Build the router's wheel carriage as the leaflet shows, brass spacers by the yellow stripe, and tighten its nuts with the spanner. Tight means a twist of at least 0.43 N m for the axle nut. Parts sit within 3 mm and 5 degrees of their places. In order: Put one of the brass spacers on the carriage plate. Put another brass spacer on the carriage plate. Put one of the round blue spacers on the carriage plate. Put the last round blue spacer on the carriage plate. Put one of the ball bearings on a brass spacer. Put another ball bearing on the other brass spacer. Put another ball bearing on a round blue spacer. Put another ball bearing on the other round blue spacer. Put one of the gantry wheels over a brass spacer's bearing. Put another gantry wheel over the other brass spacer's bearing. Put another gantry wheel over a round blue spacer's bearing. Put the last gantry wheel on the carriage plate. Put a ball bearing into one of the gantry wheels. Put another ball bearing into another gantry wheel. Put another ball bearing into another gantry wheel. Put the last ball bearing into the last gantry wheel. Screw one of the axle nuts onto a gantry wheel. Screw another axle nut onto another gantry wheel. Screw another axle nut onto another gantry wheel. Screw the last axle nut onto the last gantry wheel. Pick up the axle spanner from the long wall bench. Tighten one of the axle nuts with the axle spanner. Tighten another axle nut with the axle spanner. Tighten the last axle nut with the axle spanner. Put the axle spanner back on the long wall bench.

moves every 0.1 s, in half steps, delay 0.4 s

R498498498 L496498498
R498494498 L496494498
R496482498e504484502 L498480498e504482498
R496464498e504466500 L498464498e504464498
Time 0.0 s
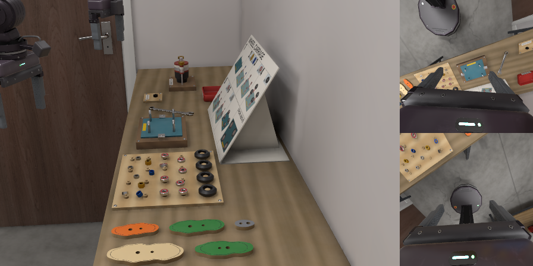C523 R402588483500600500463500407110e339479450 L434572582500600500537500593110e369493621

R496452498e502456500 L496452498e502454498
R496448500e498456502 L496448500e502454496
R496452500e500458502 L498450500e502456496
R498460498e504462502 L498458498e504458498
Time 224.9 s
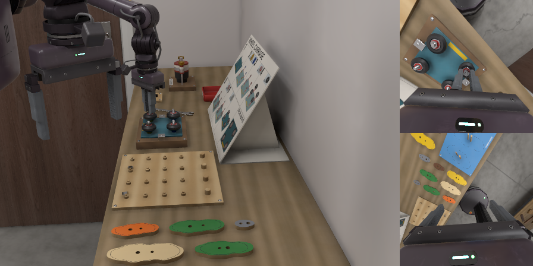C523 R452567416500600500423500436110e395486369 L458629596500600500433500574013e393530615

L498498500500544500500
L498498500500590500500
L498498500500606500500
L498498500500606500500
L498498500500606498500
L498498500500606498500
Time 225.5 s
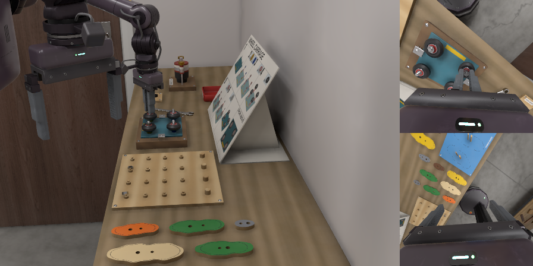C523 R452567416500600500423500436110e395486369 L458629596500600500452500588012e393530615

L498498500502606500500
L498498500502606500500
L498498498500606500500
L498498498500606500500
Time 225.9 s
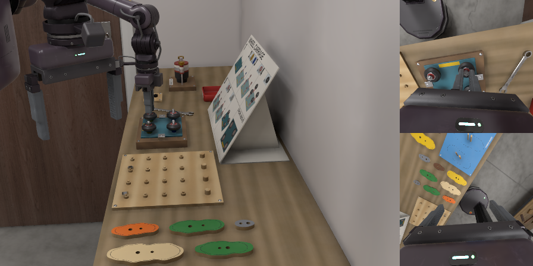C523 R452567416500600500423500436110e395486369 L458629596500600499529501596012e393530615

L498498498500606500500
L498498500500606498500
L498498500500606498500
L498498500502606500500
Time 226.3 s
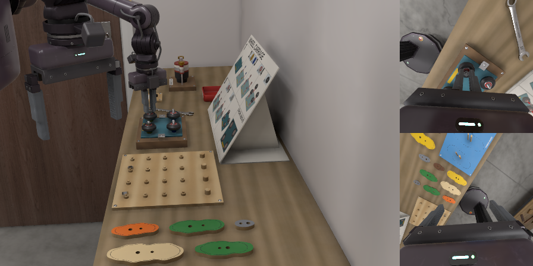C523 R452567416500600500423500436110e395486369 L458629596500600500589500545012e393530615

L498498500502606500500
L498498498500606500500
L498498498500606500500
L498498498500606500500
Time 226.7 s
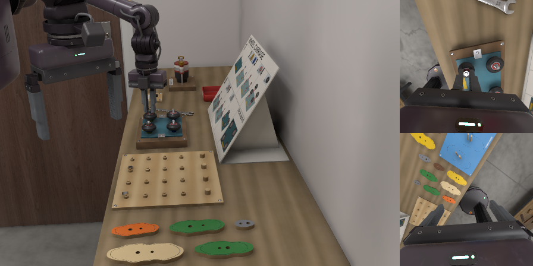C523 R452567416500600500423500436110e395486369 L458629596500600500594500467012e392530615

L498498500500606500500
L498498500500606500500
L498498500500606498500
L498498500500606498500
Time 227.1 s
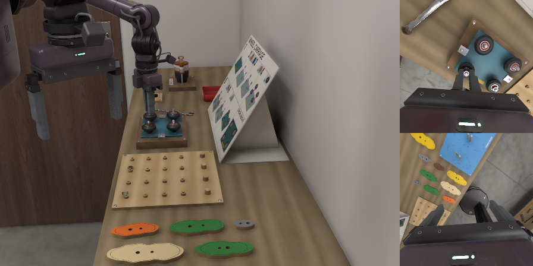C523 R452567416500600500423500436110e395486369 L458629596500600500542500409012e393530615

L498498500500606500500
L498498500500606500500
L498498500500606500500
L498498500502600500507
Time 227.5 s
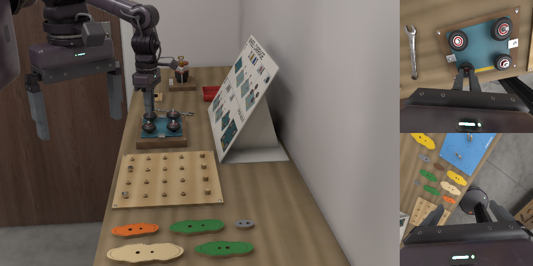C523 R452567416500600500423500436110e395486369 L458629596500600500463500407012e393530615

L498498500502562500500
L498498500500522500500
hold
hold
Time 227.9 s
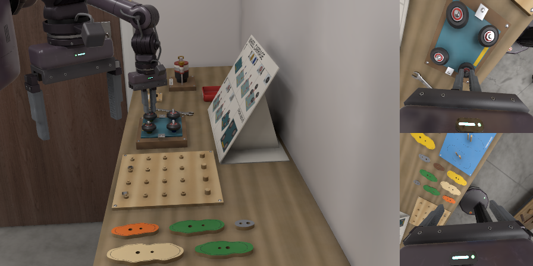C523 R452567416500600500423500436110e395486369 L458629596500600500408500461012e392530615

hold
hold
hold
hold
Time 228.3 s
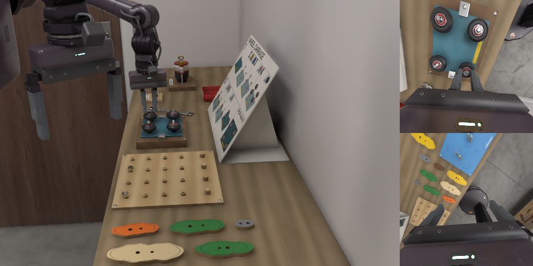C523 R452567416500600500423500436110e395486369 L458629597500600500402500479019e393530615

L498498496500454500500
L498498498500410500500
L498500498500396500500
L498500498500394500500
L498498498500394500500
L498496498500394500500
L498498498500394500500
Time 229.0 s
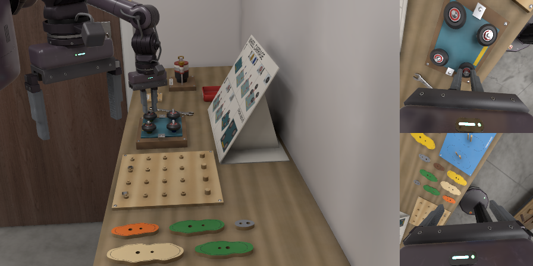C523 R452567416500600500423500436110e395486369 L458629596500600500414500448019e393530615

L498498498502394500500
L498498500502394500500
L498498498500394498500
L498498498500394498500
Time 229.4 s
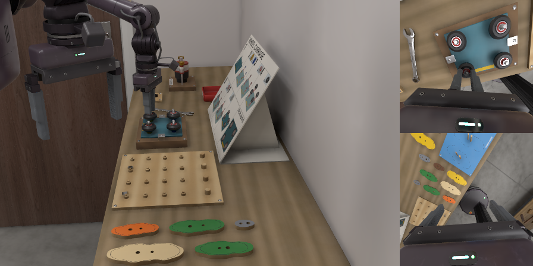C523 R452567416500600500423500436110e395486369 L458629596500600500478500403019e393531615

L498498498500394500500
L498498500500394500500
L498498500500394500500
L498498498500394500500
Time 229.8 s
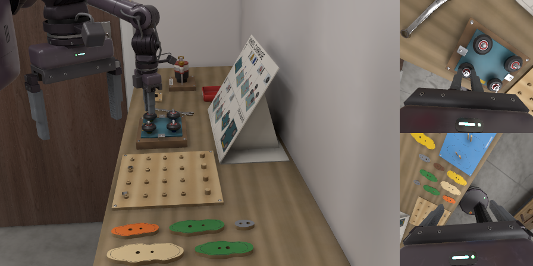C523 R452567416500600500423500436110e395486369 L458629596500600500555500416019e392530615

L498498498500392500500
L498498498500394500500
L498498498500394500500
L498498498500394500500
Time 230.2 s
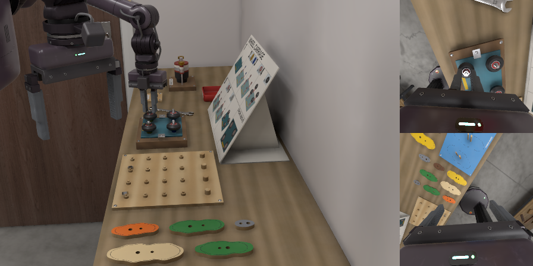C523 R452567416500600500423500436110e395486369 L458629596500600500598500482019e392530615

L498498498500394500500
L498500498500394500500
L498500500500394500500
L498498500500394500500
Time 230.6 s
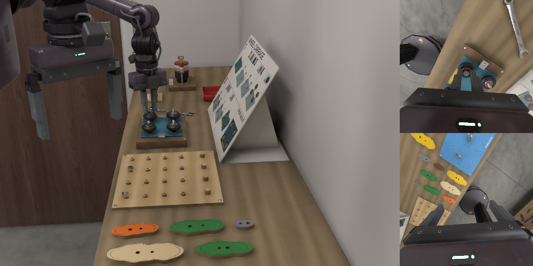C523 R452567416500600500423500436110e395486369 L458629596500600500581500559019e392531615

L496498498500394500500
L496498498500394500500
L498498498500400500500
L498498498500438500500
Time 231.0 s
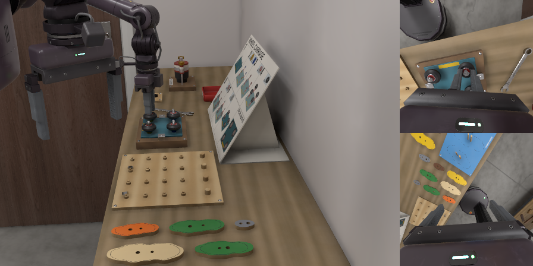C523 R452567416500600500423500436110e395486369 L458629596500600500514500599019e393531615

L498498498
L498498498500498498500
L498498498500500498490
L498498498500500500500
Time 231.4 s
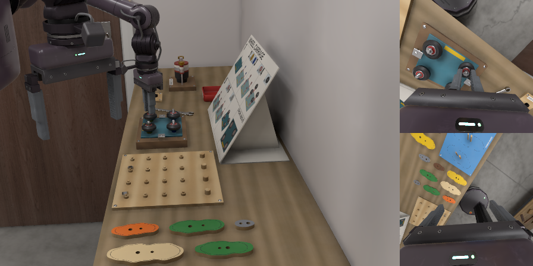C523 R452567416500600500423500436110e395486369 L458629596500600500440500580019e393531615

hold
hold
hold
hold
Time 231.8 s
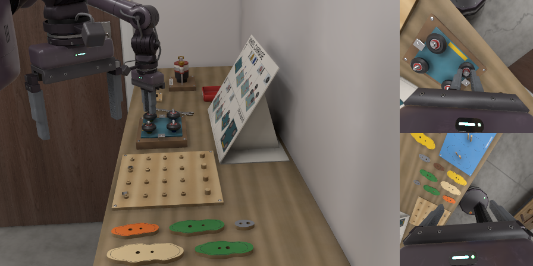C523 R452567416500600500423500436110e395486369 L458629596500600500433500574019e392531615

L498498500500544500500
L498498500500590500500
L498498500500606500500
L498498500502606500500
L498498500502606498500
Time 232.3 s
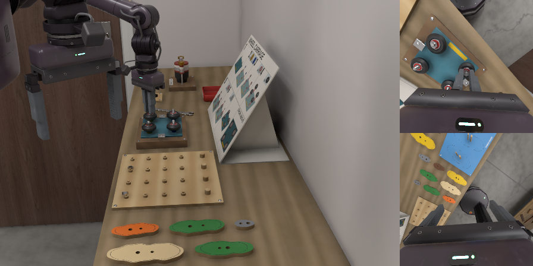C523 R452567416500600500423500436110e395486369 L458629596500600500433500574012e392531615

L498498498500606500500
L498498498500606500500
L498498498500606500500
L498498498500606500500
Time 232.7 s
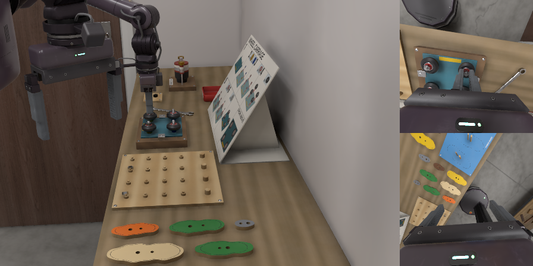C523 R452567416500600500423500436110e395486369 L458629596500600500499500600012e393531615

L498498500500606500500
L498498500500606500500
L498498500500606498500
L498498500500606498500
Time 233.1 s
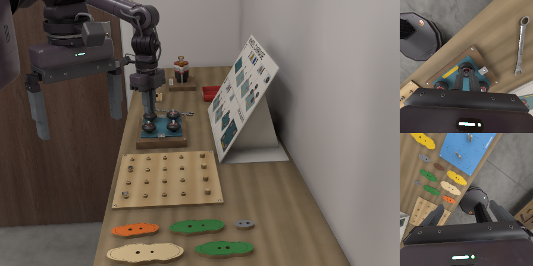C523 R452567416500600500423500436110e395486369 L458629596500600500572500570012e392531615

L498498498502606500500
L498498498502606500500
L498498498500606500500
L498498498500606500500
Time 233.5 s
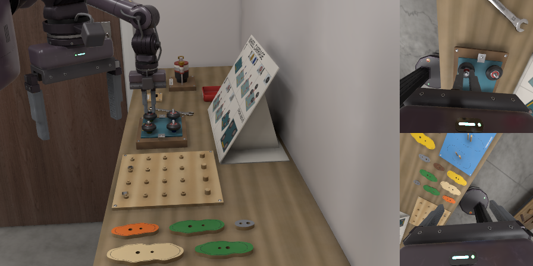C523 R452567416500600500423500436110e395486369 L458629596500600500600500497012e392531615

L498498500500606500500
L498498500500608500500
L498498500500608500500
L498498500500606500500
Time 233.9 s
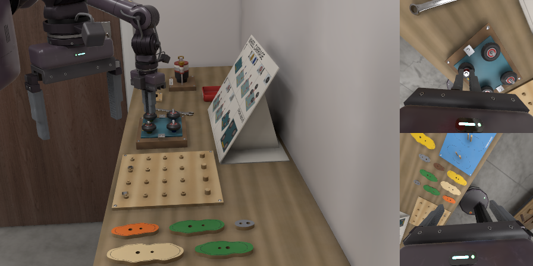C523 R452567416500600500423500436110e395486369 L458629596500600500567500426012e393531615

L498498500500606500500
L498498500500606500500
L498498500500606500500
L498498500500606500500
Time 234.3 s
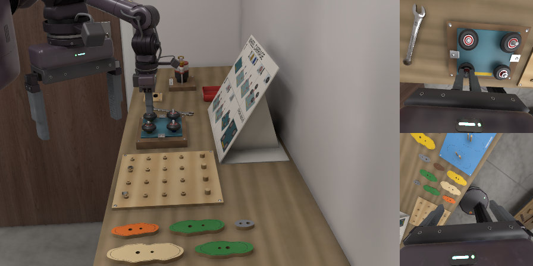C523 R452567416500600500423500436110e395486369 L458629596500600500492500400012e393531615

L498498500500598500507
L498498500500562500500
hold
hold
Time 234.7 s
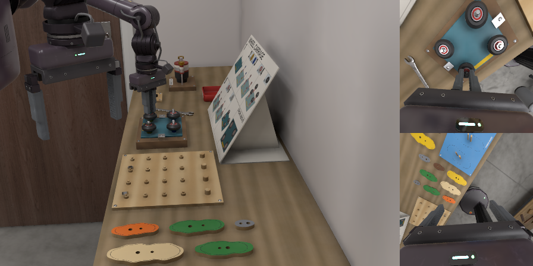C523 R452567416500600500423500436110e395486369 L458629596500600500423500436012e393531615

hold
L498498500500500498500
hold
L498498498500500500500
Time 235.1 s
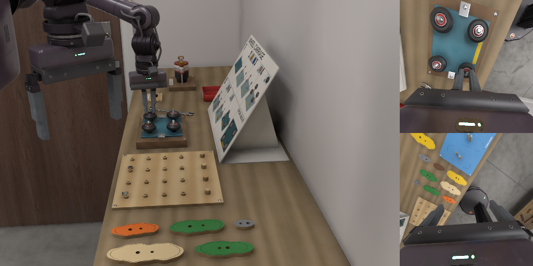C523 R452567416500600500423500436110e395486369 L458629596500600500402500479012e393531615

hold
hold
hold
L498498498500456500500
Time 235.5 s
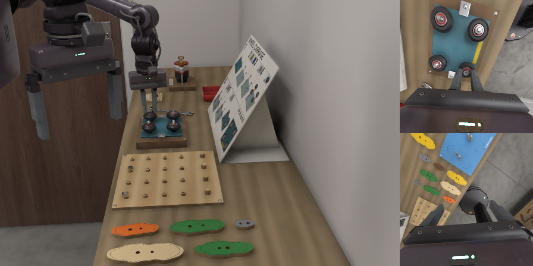C523 R452567416500600500423500436110e395486369 L458629597500600500402500479019e392531615

L498498498500410500500
L498498498500394500500
L498498498500394500500
L498498500500394500500
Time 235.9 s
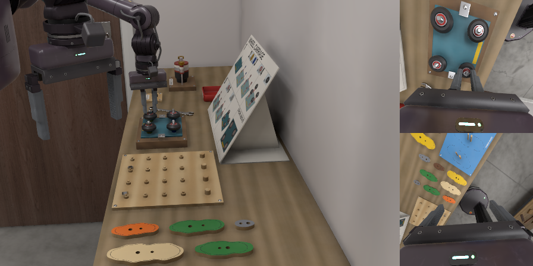C523 R452567416500600500423500436110e395486369 L458629596500600500403500474019e392531615

L496498500500394500500
L496498498500394500500
L498498498500394500500
L498498498502394500500
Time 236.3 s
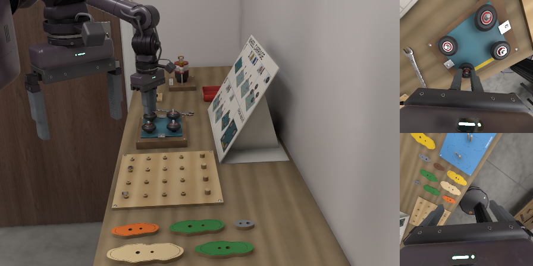C523 R452567416500600500423500436110e395486369 L458629596500600500450500413019e393531615

L498498498502394500500
L498498498500394500500
L498498498500394500500
L498500500500394500500
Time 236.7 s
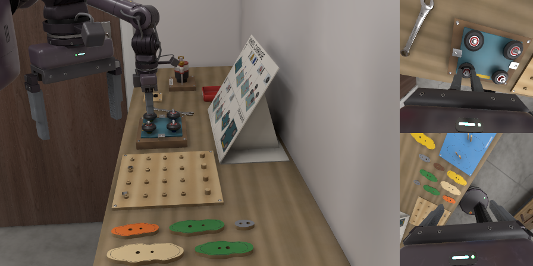C523 R452567416500600500423500436110e395486369 L458629596500600500528500404019e392531615

L498500498500394500500
L498498498500394500500
L498496498500394500500
L496498500500394500500
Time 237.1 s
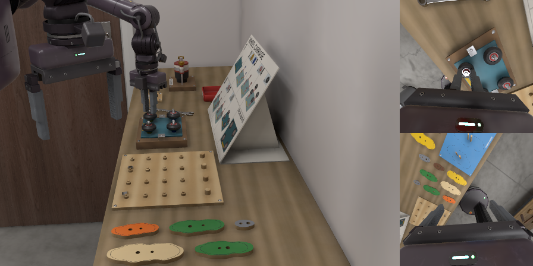C523 R452567416500600500423500436110e395486369 L458629596500600500589500454019e392531615

L496498498500394500500
L498498498500394500500
L498498498500394500500
L498498498500394500500
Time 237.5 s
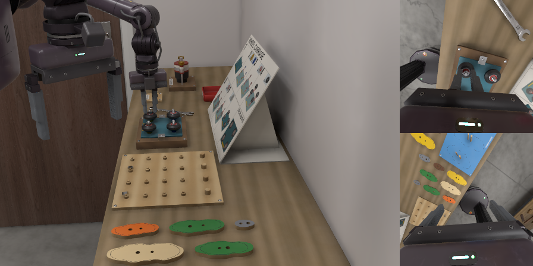C523 R452567416500600500423500436110e395486369 L458629596500600500595500532019e392531615

L498498498500394500500
L498498500500392500500
L498498498500394500500
L498498498500394500500
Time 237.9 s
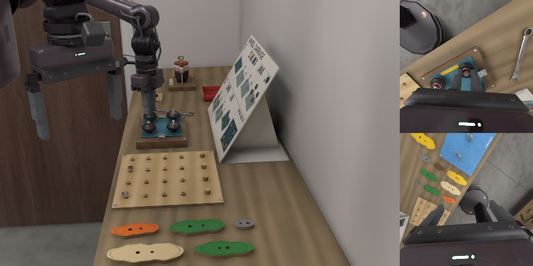C523 R452567416500600500423500436110e395486369 L458629596500600500543500590019e392531615

L498498498500402500500
L498498500500438500500
L498498498500478500500
hold
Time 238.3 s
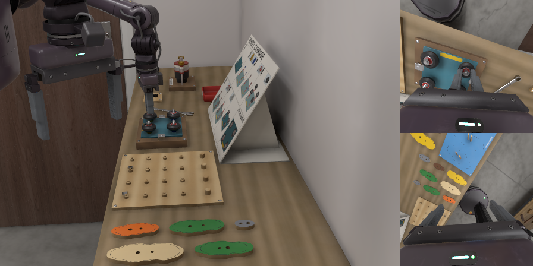C523 R452567416500600500423500436110e395486369 L458629596500600500464500593019e392531615

L498498498500500500490
hold
hold
hold
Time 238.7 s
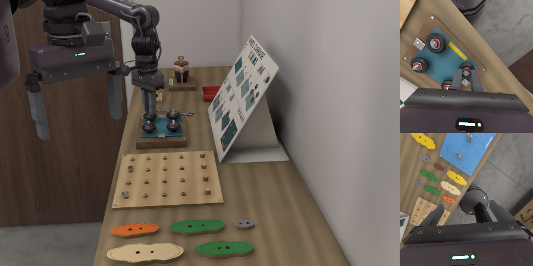C523 R452567416500600500423500436110e395486369 L458629596500600500432500573019e392531615

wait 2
L498498498500546500500
L498498498500590500500
L498498498500604500500
L498498498500606498500
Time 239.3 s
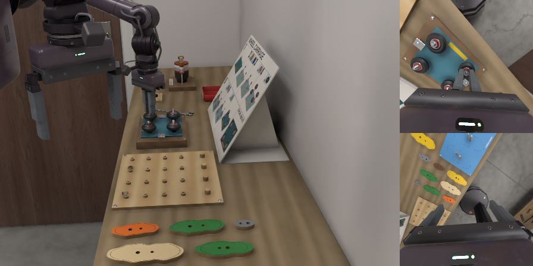C523 R452567416500600500423500436110e395486369 L458629596500600500432500573012e392532615

L498498498500606498500
L498498500502606500500
L498498500502606500500
L498498500500606500500
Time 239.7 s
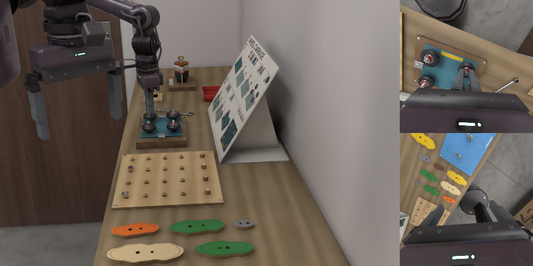C523 R452567416500600500423500436110e395486369 L458629596500600500478500598012e392532615

L498498500500606500500
L498498500500606500500
L498498500500606500500
L498500500500606498500
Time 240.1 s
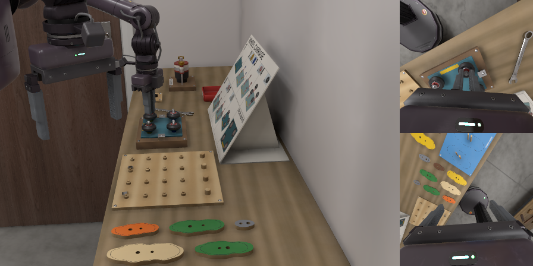C523 R452567416500600500423500436110e395486369 L458629596500600500556500583012e392532615

L498500500502606498500
L498498500502606500500
L498498500500606500500
L498498500500606500500
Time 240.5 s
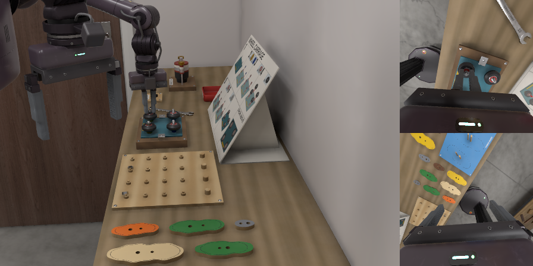C523 R452567416500600500423500436110e395486369 L458629596500600500598500517012e392532615

L498498500500608500500
L498498500500608500500
L498498500500606498500
L498498500500606498500
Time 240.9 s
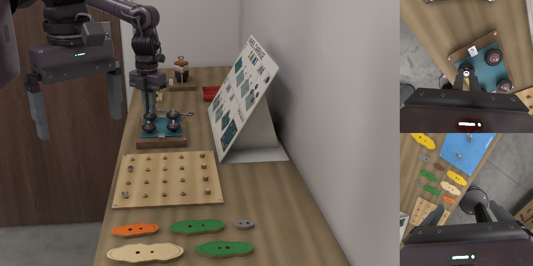C523 R452567416500600500423500436110e395486369 L458629596500600500581500441012e392532615

L498498500500606500500
L498498500500606500500
L498500498500606498500
L498500498500606498500
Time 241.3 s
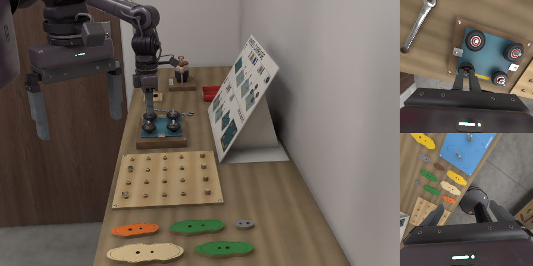C523 R452567416500600500423500436110e395486369 L458629596500600500513500401012e392531615

L498498498502606500500
L498498498502600500507
L498498498500562500500
hold
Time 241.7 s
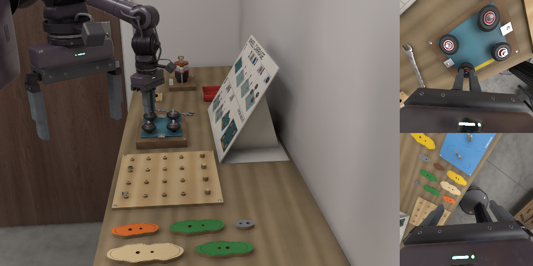C523 R452567416500600500423500436110e395486369 L458629596500600500438500422012e392531615

hold
L498498498500500500500
hold
hold
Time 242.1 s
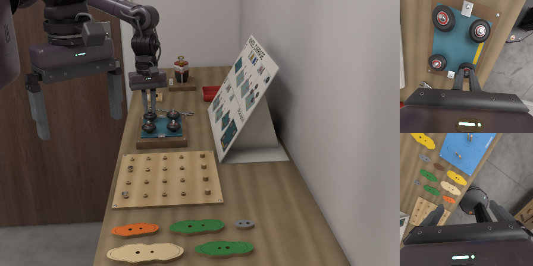C523 R452567416500600500423500436110e395486369 L458629596500600500403500477012e392531615

hold
L498498500500456500500
L498498498500410500500
L498500498500394500500
L498500498500394500500
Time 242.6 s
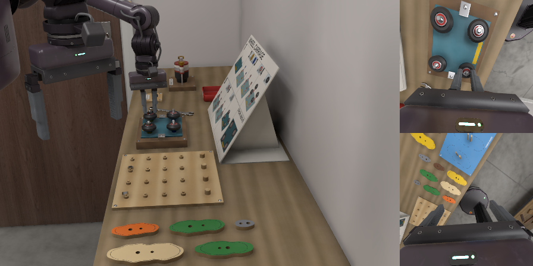C523 R452567416500600500423500436110e395486369 L458629596500600500402500478019e392532615

L498498498500394500500
L496496498500394500500
L496498500500394500500
L498498500502394500500
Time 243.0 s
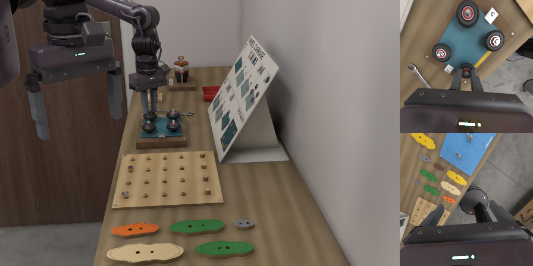C523 R452567416500600500423500436110e395486369 L458630596500600500427500432019e392532615

L498498498502392500500
L498498498500394498500
L498498498500394498500
L498498498500394500500
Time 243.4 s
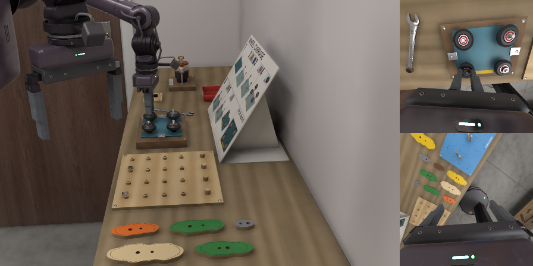C523 R452567416500600500423500436110e395486369 L458629596500600500498500400019e392532615

L498498498500394500500
L498498500500394500500
L498498498500394500500
L496498498500394500500
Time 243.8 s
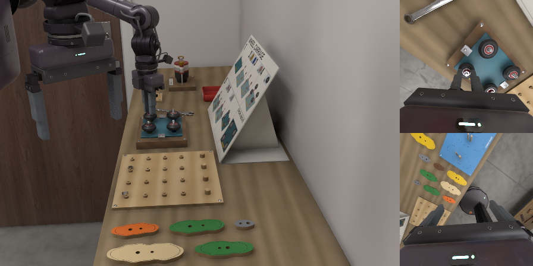C523 R452567416500600500423500436110e395486369 L458629596500600500571500430019e392531615

L496498498500394500500
L498498500500392500500
L498498498500392500500
L498498498500394500500
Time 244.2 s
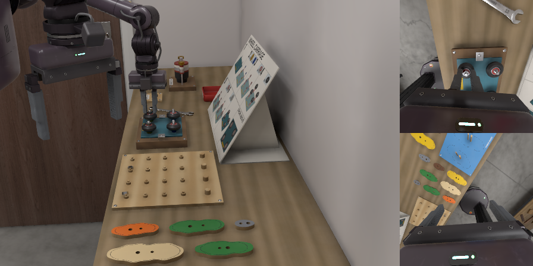C523 R452567416500600500423500436110e395486369 L458629596500600500600500503019e392532615

L498498498500394500500
L498500498500394500500
L498498498500394500500
L498498498500394500500
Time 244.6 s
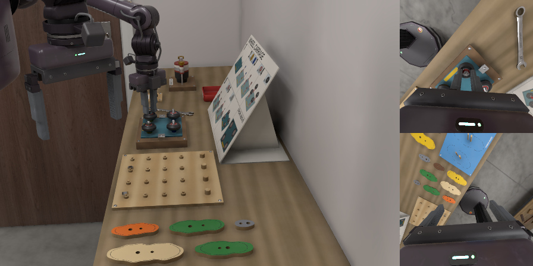C523 R452567416500600500423500436110e395486369 L458629596500600500567500574019e392532615

L498498498500394500500
L498498498500402498500
L498498500500438498500
L496498500500478500500
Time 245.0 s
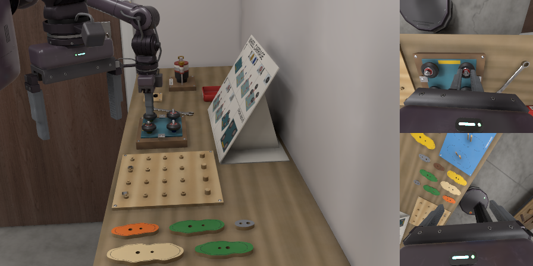C523 R452567416500600500423500436110e395486369 L458630596500600500492500600019e392532615

hold
L498498498500500500490
hold
hold
